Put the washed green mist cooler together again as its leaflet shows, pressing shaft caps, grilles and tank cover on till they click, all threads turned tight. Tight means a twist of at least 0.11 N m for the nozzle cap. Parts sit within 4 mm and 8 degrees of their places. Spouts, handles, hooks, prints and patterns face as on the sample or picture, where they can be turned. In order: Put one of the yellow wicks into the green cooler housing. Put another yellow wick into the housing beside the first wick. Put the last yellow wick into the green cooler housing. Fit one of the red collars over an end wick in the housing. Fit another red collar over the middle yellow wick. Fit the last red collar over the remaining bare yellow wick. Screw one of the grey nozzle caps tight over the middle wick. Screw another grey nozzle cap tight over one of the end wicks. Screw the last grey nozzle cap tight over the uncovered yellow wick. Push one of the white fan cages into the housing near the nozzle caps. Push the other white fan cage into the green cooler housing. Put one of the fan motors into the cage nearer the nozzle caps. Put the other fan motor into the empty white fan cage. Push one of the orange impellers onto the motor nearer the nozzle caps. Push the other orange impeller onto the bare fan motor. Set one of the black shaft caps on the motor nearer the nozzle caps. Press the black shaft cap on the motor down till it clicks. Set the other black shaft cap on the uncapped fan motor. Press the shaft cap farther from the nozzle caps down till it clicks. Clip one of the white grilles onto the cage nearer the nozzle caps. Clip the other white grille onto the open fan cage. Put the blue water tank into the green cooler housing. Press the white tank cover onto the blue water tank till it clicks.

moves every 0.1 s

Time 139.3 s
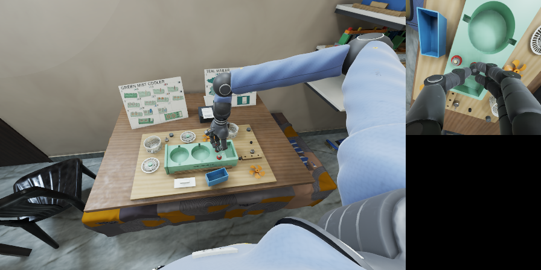C546 R519664384500600500462500593008t500484677i515513678m485515678e621545374 E482547

R499498499500519500500i500506503m500506503e501495499
R499496499500500500500i500506502
R500495499500484500500i500500499m500498499e503495498
R500495499500471500500i500497498m500495498e502494499
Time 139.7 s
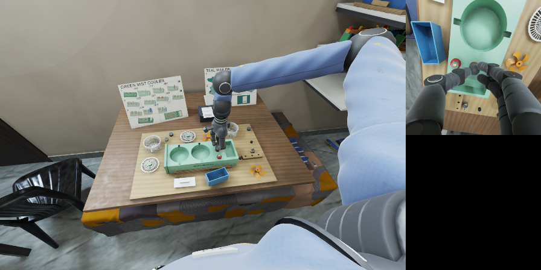C547 R519662384500600500467500594013t500484677i515518680m485520680e620542374 E482547

R500499498500460500500e502496499
R500499499500454500500i500498499m500497499
R501499500500453500500
R501498501500451500500i500499500e501495499
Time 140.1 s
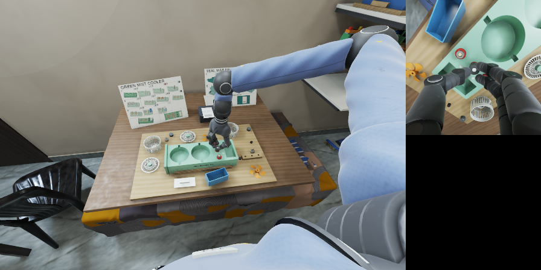C547 R519663384500600500417500555009t500484677i515515678m485515678e620540374 E482547

R500499500500451499500
R499498500501451500500
R499499500500452500500e501496499
R499499500500452500500
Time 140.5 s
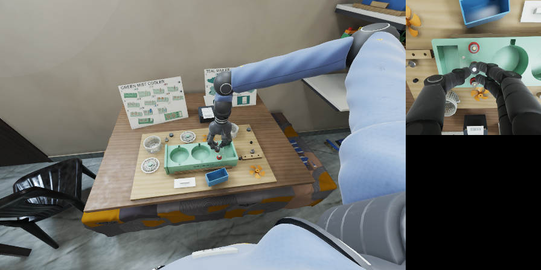C547 R520663385500600500401500486009t500484677i515515678m485515678e619538374 E482547

R499499500500451500500e499494500
R499498500500452500500
R498498500500452500500
R498499500501451500500e498496500
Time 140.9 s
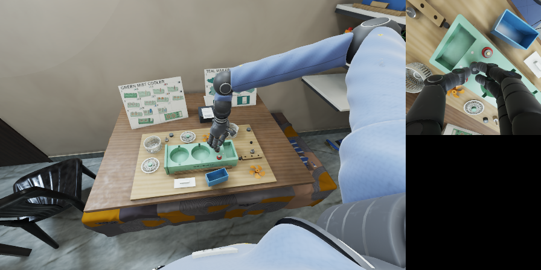C547 R519663385500600500429500430009t500484677i515515678m485515678e618536374 E482547

R498499500501451500500
R498498499500452499500e495494502
R498498499500452499500
R497498499500451500500e499495500
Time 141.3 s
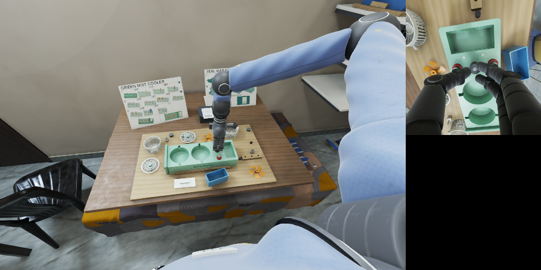C547 R519664386500600500502500400009t500484677i515515678m485515678e616533375 E482547

R498499498500451500500
R498499498500452500500e499494500
R498499498500452500500
R498499498500451500500
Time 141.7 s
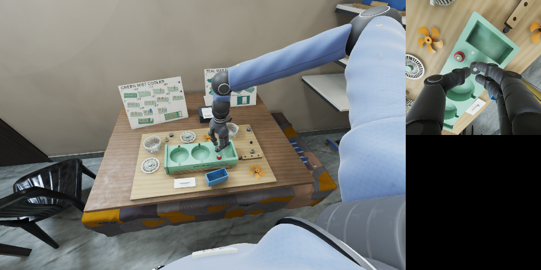C547 R518663385500600500568500427009t500484677i515515678m485515678e614530375 E482547

R499499497500451500500e498495500
R499498497500451500500
R499498497500452500500e500492499
R500499497500452500500
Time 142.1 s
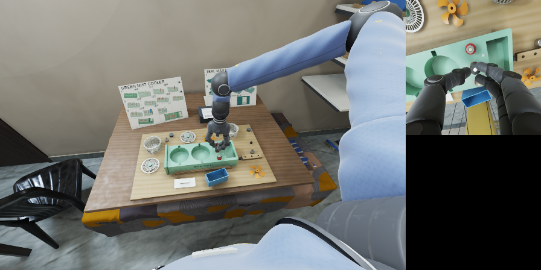C547 R518664385500600500600500492009t500484677i515515678m485515678e613527376 E482547

R499498498500452500500
R500498498500457500500
R500499498500474500500
R499499498500490500500e503507500
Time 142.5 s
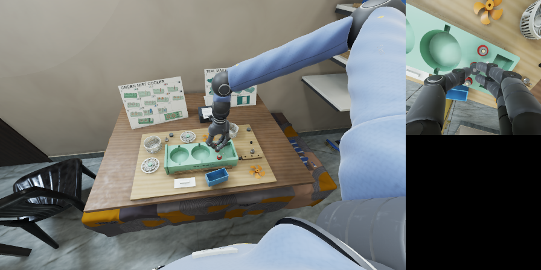C547 R518663384500600500588500548009t500484677i515515678m485515678e613525375 E482547

Re505513500
hold
hold
Re504505499
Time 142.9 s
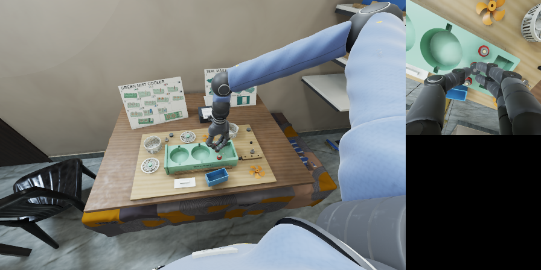C547 R518664384500600500587500550009t500484677i515515678m485515678e613528375 E482547

hold
hold
R500498499500510500500
R499498499500521500500
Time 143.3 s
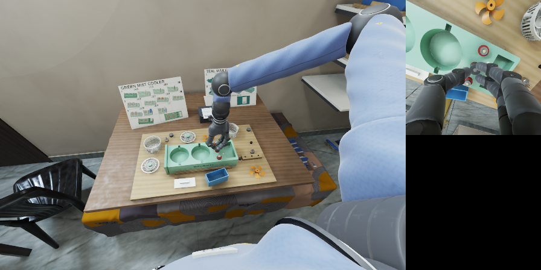C547 R518663384500600500590500544009t500484677i515515678m485515678e614529375 E482547

R499498500500532500500
R499499500501541500500e504506499
R499499500501545500500
R499498500500546500500
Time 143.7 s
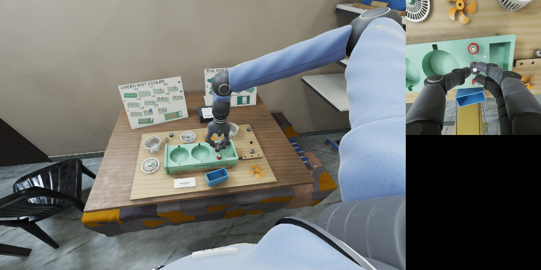C547 R518663385500600500599500490009t500484677i515515678m485515678e615531375 E482547

R500498500500546500500e504507499
R501499499500546500500
R500498500500546500500
R500499500500542500500e504506499
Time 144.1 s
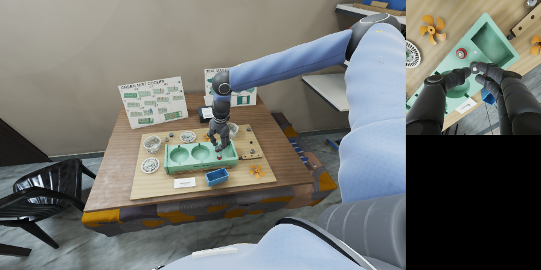C547 R518663385500600500570500428009t500484677i515515678m485515678e617535375 E482547

R500504499500527499500
R499507499500513499500
R499505499500514500500
R500503499501523500500
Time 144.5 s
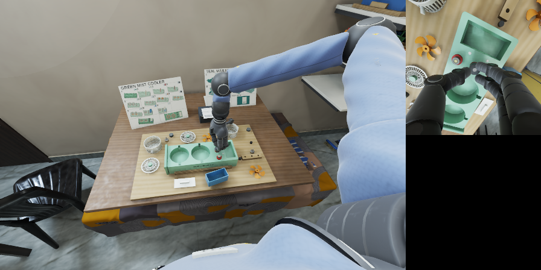C546 R518664386500600500543499410008t500484677i515514678m485514678e616536376 E482547

R500503499501535500500e504508499
R500503499501544501500
R501503499501548501500e507509497
R501503499500550500500i500501501
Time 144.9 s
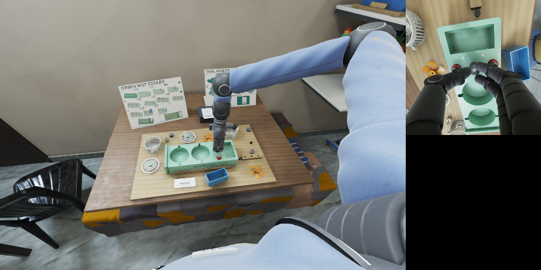C546 R519665386500600500484500401008t500484677i515513677m485514677e618539375 E482547

R500503499500549500500m500501501
R500503498501549500500e505510498
R501503498501548500500
R501503498500548500500i500503502m500502502e504507498
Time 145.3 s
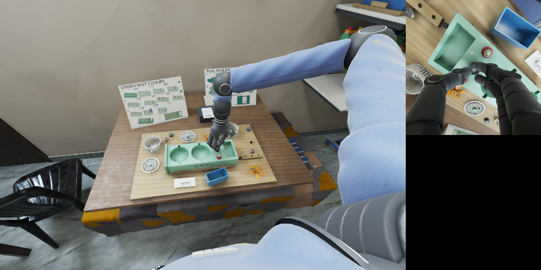C546 R519664386500600500422500438007t500484677i515513677m485514677e620541374 E482547

R500503497500547500500
R500503497501548499500
R500503497500547499500i500504502m500503502e502508500
R500503497500547500500i500505502
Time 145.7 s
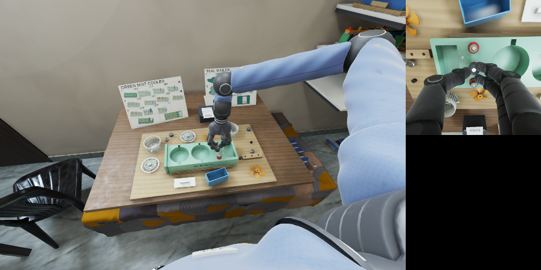C546 R519664385500600500400500494007t500484677i515512677m485513678e620543374 E482547

R500503497500547500500m500504502e502507499
R499503496500547499500i500506502
R498503496500547499500e501506501
R498503497500547500500e500507500
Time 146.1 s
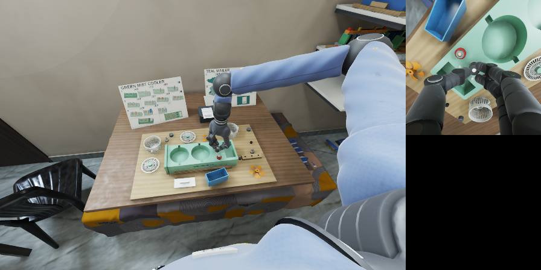C546 R519664385500600501420499561007t500484677i515513678m485514678e621545374 E482547

R499504497499547500500i500506502
R499503497499544500500i500504502e502508499
R499499497499529500500i500498499m500504502e501499500
R499495497499510500500e499490500
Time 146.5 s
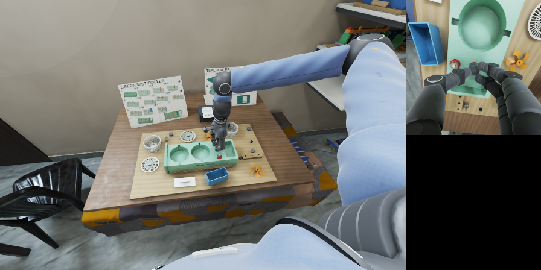C547 R519663384500600501477499597010t500484677i515518680m485515678e621545374 E482547

R499496498500492500500i500497499m500502501e499484500
R500498498500478500500m500498499e500490499
R500496499500466500500m500497499
R501497499500458500500e502496498
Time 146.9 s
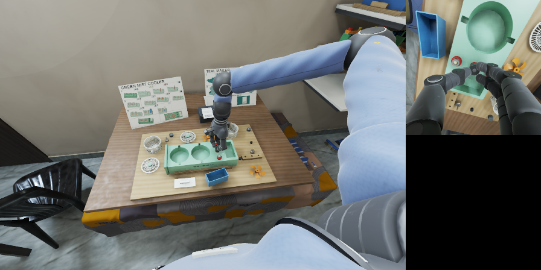C547 R519663384500600500451500587009t500484677i515515678m485516679e620541374 E482547

R501499500500453500500
R500499500500452499500e501496500
R500498500500453499500
R499498500500453500500e501495499
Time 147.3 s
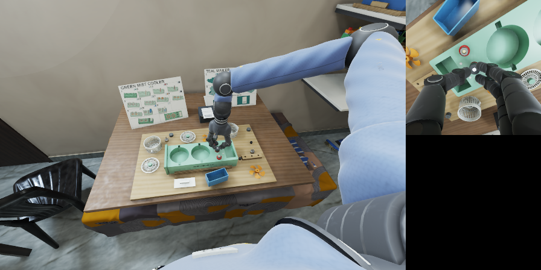C547 R519663384500600500406500534009t500484677i515515678m485515679e619539374 E482547

R499499500500453500500
R500498500500453500500e500495499
R499499500500453499500
R499499500500453500500
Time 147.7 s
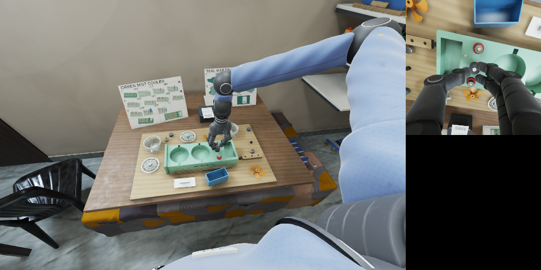C547 R519663385500600500406500465009t500484677i515515678m485515679e618536374 E482547

R498499500500453500500e500496500
R498498500500453500500
R498498500500454500500
R499499499500454500500
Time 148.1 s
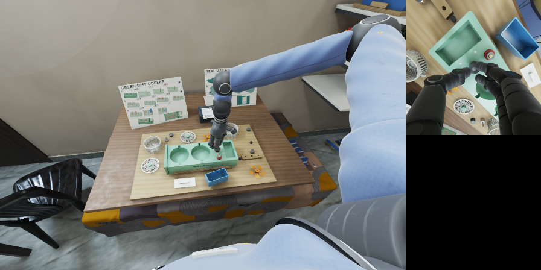C547 R519663385500600500451500413009t500484677i515515678m485515679e617535375 E482547

R498499499501454500500
R498499499501452500500
R498499499500451499500
R498498498500452499500e497495501
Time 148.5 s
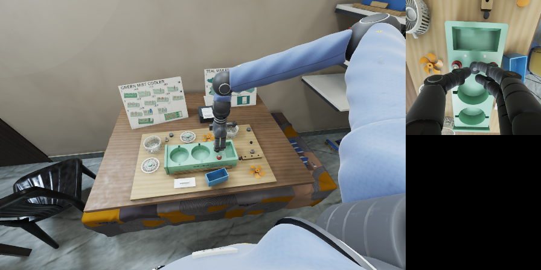C547 R519663385500600500511500401009t500484677i515515678m485515679e616534375 E482547

R498498498500463500500
R499498499500483500500
R500499499
hold
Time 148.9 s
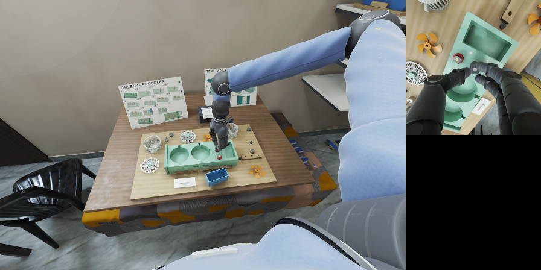C547 R518663385500600500552500414009t500484677i515515678m485515679e616532375 E482547

hold
R499501498500501500500
R499505498500502500500
R499506499500509500500
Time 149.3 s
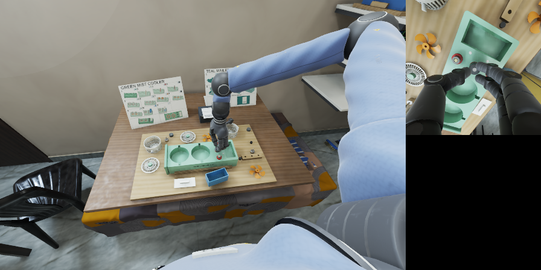C547 R518664385500600500550500414008t500484677i515515678m485515679e615533375 E482547

R500503500501519500500
R500503500501530501500e505507498
R500503499500540501500
R500502499500547501500m500499499
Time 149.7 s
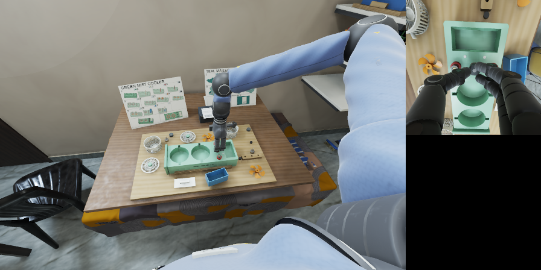C546 R519665386500600500511500401008t500484677i515512677m485516679e616535376 E482547

R500502499501549500500i500503502m500498499e504509499
R500502498501549500500
R499502498501549500500i500505503e507509498
R500502498500549501500
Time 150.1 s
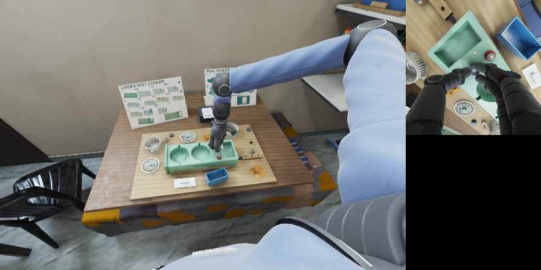C546 R519665385501600500443500418007t500484677i515511676m485515678e618538375 E482547

R500502498500549501500i500506504m500498499e507508497
R500502498501549500500i500507504
R499502498501549500500i500509504m500498499
R499502498501549500500i500510504e504508499
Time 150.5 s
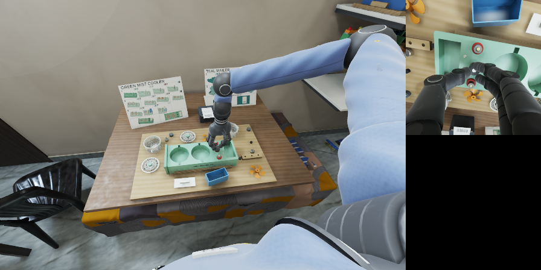C546 R519665385500600500401500485006t500484677i515509676m485515678e619540375 E482547

R500502497500549500500i500512505m500498499
R499502497500549500500i500513505
R499502497501549500500i500514505m500497499e502509499
R499502497501549500500i500516506
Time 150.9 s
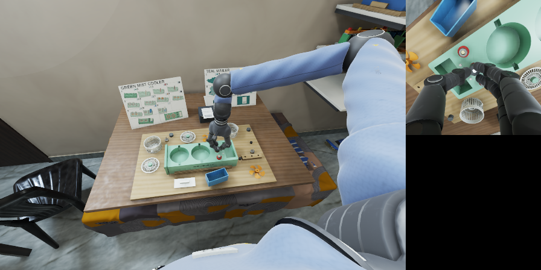C546 R519665384500600500416500554006t500484677i515509676m485516678e620543374 E482547

R498502498500549500500i500517506m500496499e503508499
R498502498500548500500i500518506
R498502498500546500500i500520507m500495499e499505500
R499502499500529500500i500521507m500494498
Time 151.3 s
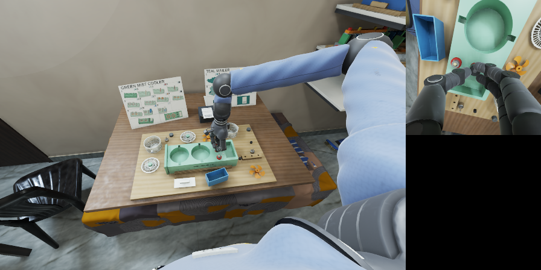C546 R519665384500600500468500595008t500484677i515511677m485517679e620545374 E482547

R499502499500511499500i500521507
Ri500521507
Ri500522507m500492497
Rt500496500i500527506m500496497
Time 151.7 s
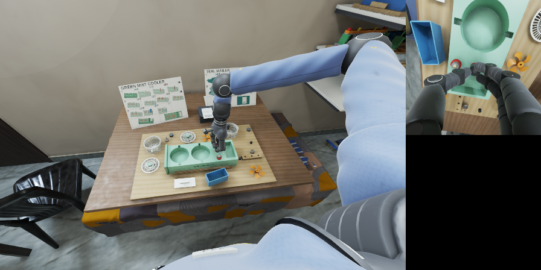C546 R519665384500600500471500596008t500484677i515511677m485517679e620545375 E482547

R500498500t500489500i500537505m500504497
R499495501501499500500i500539504m500506497
R499496500501489500500i500518500m500508499
R499496499500477500500i500490497m500506501
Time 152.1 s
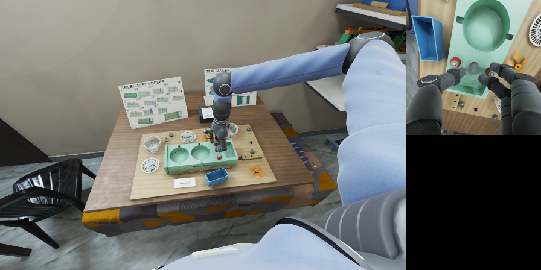C547 R519664384500600500460500592038t500473677i515544680m485523677e620544374 E482547

R500498499500465499500i500482498
R500498499500457499500i500485498m500502501e501495500
R500499499500453500500m500501501
R500499499500452500500e500497499
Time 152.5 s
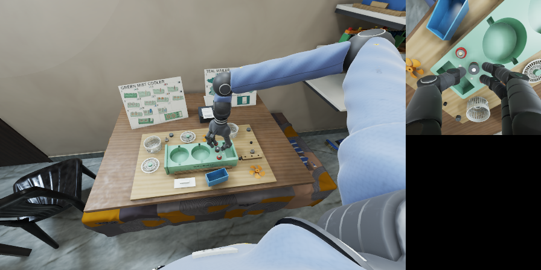C547 R519664384500600500413500550031t500473677i515527678m485526678e620542374 E482547

R500499500500451500500
R499498500500451500500e501495499
R499500499500461500500
R499503499500480500500
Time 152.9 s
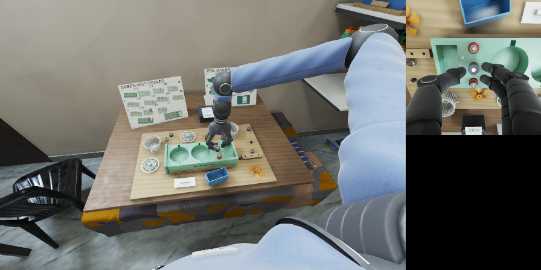C547 R519663385500600500401500490031t500473677i515527678m485526678e619540374 E482547

R499506499
R500508499
R500507498
R500505498
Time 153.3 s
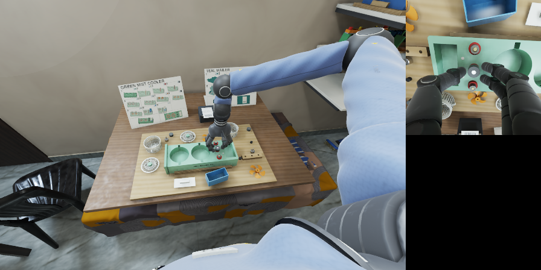C547 R519667385500600500401500488031t500473677i515527678m485526678e619542374 E482547

R499503499
hold
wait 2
Rt500505500i500495500m500495500
hold
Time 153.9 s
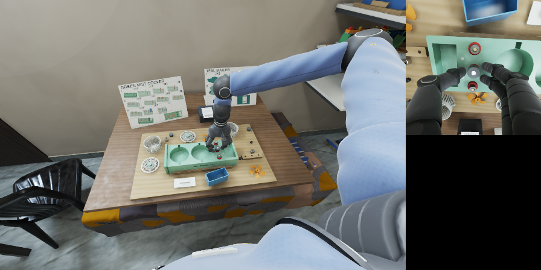C547 R519668385500600500401500488029t500474677i515526678m485525678e619542375 E482547

R500498498500501499500t500505500i500495500m500495500
Rt500501500i500495500m500495500
R499499499500501500500i500495500m500495500
R499499499500502500500i500495500m500495500
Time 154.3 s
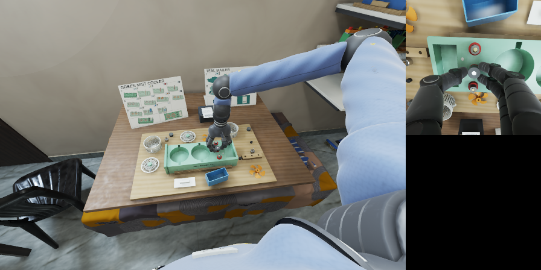C547 R519668385500600500401500489020t500476677i515519678m485519678e619542375 E482547

Rt500502499i500499499m500499499
R499499499500502500500t500517494i500490496m500490496
R499499499501507500500t500530486i500479491m500479491
R499498498501513500500t500538479i500472486m500471486e503501499
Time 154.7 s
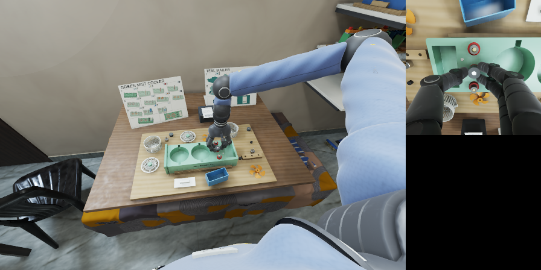C547 R519668385500600500400500495016t500479676i515517678m485518678e619543375 E482547

R499498498500520500500i500472487
R499498498500526500500m500471486
R499499498500529500500e502504499
R499499499500529500500
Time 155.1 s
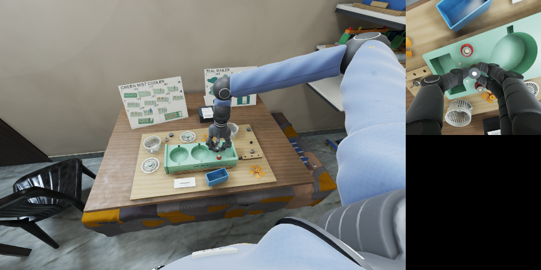C547 R519669384500600500405500530014t500480676i515516677m485518677e619545374 E482547

R499498499500530500500
R499498499500528500500
R499498499500518499500
hold
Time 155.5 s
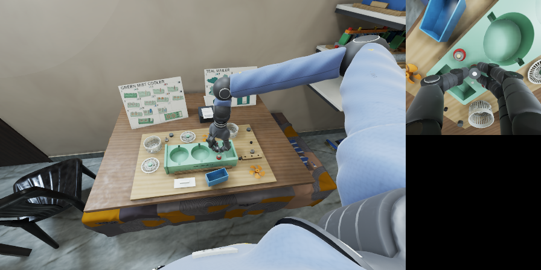C547 R519669384500600500420500561014t500481675i515516677m485518677e620546375 E482547

hold
hold
R499489499t500519492i500487495m500484494e504494498
R499480499501499500500t500499500i500499500m500499500e505489497
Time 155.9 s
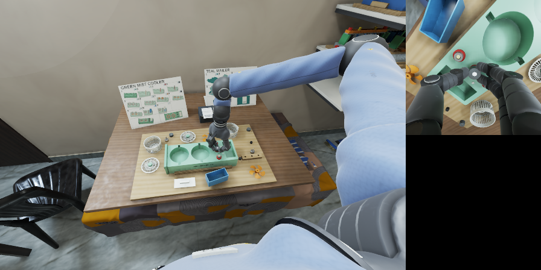C547 R519667384500600500422500563014t500480676i515515677m485519678e619545374 E482547

R500483499500492500500t500498500i500501500m500501500e505491497
R500492499500484500500t500497500i500502499m500501499e503496498
R500498499500474500500t500497500i500503499m500502499e501498499
R501497500500466500500t500495500i500505499m500504499
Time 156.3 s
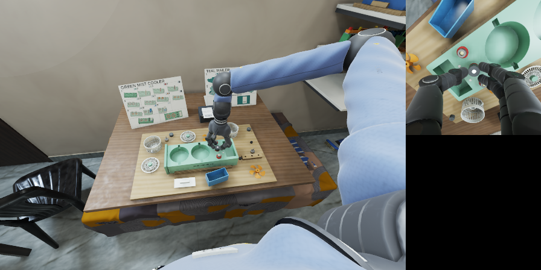C547 R519664384500600500410500543020t500477676i515519677m485521678e620542374 E482547

R500498500500462500500i500506500
R500500499500464499500t500497501i500505501e498498501
R499502499500477499500
R499505499
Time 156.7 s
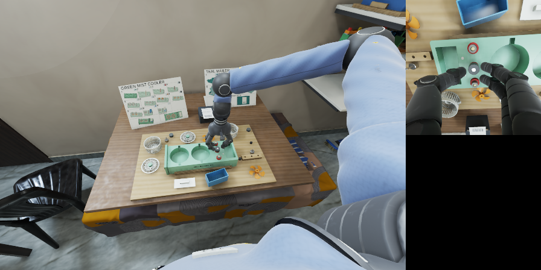C547 R519665385500600500400500497030t500473677i515525678m485525678e619541375 E482547

R499508498i500501500
R499507499
R499506499
R499504498
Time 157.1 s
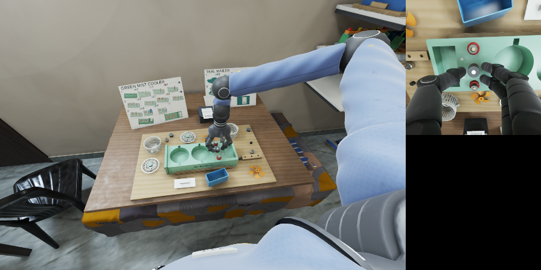C547 R519669385501600500400501496031t500473677i515526678m485526678e618544375 E482547

hold
hold
hold
Rt500505500i500496500m500496500
R500499499500501500500
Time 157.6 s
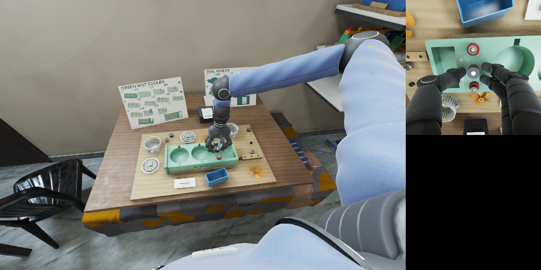C547 R519669384500600500400500496029t500474677i515525678m485525678e618544375 E482547

Rt500505500i500496501
R499498499500501500500t500500499i500496500m500496500
R499498498501501500500t500499500i500495500m500496501
R499499498501501500500i500494500
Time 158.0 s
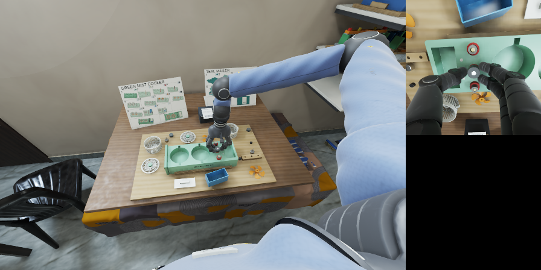C547 R519669384500600500400500498022t500476677i515520678m485520678e618544375 E482547

R499499499500501500500i500495500m500495500
R499498499500502500500i500495500m500500499
R500499499500507500500t500508497i500495498m500494498
R500499499500513500500t500523490i500485493m500484493
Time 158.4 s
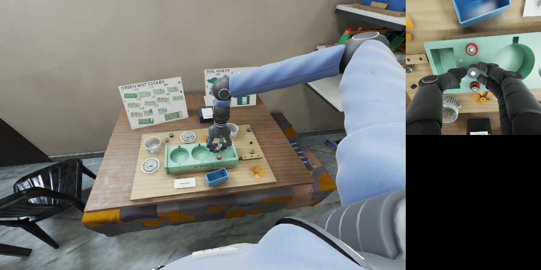C547 R519669384500600500400500503019t500476677i515516679m485518678e619545375 E482547

R500499498500520500500t500535482i500475487m500473488e502501499
R499499498500526500500t500536480i500472485m500471486
R499498498500529500500t500535481i500473486
R499498499500530500500i500476488
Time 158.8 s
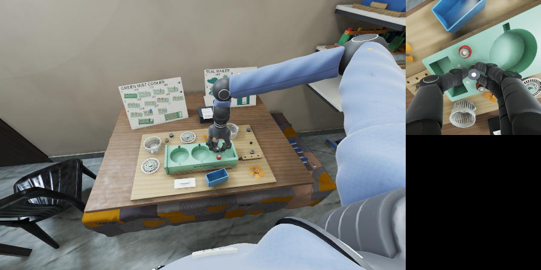C547 R519670384500600500407500537013t500479675i515512676m485518677e619546375 E482547

R499498499500530500500t500534482i500478489m500469486e501502499
R500499499501528500500i500479490m500468485
R500499499500518500500i500482491m500466484
hold
